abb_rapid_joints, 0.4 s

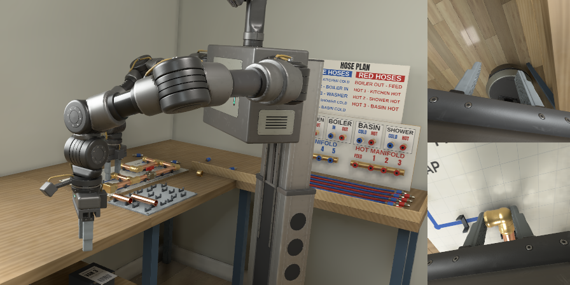R joints 84 67 -120 106 -56 -12 0, 388 -473 16, 0 0 -100, -81 -59 0, 41. L joints 91 29 -114 81 -67 5 -36, 580 278 92, 0 0 -100, 2 -100 0, 60. Torso joints 776. Base. Camera 697 1273 542, -38 -90 -20, -92 38 7
T_ROB_R: MoveAbsJ [83.5,66.6,-120.0,106.2,-55.9,-12.0,0.2], vmax, fine, tool0;
T_ROB_R: g_MoveTo 41.1;
T_ROB_L: MoveAbsJ [91.5,29.3,-114.2,81.4,-66.8,4.6,-36.0], vmax, fine, tool0;
T_ROB_L: g_MoveTo 60.2;
Set_torso [776.0];
Set_base [0.0,0.0,0.0];

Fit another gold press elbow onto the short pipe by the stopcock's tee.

T_ROB_R: MoveAbsJ [83.4,66.6,-119.9,107.1,-56.0,-12.6,0.9], vmax, fine, tool0;
T_ROB_R: g_MoveTo 31.3;
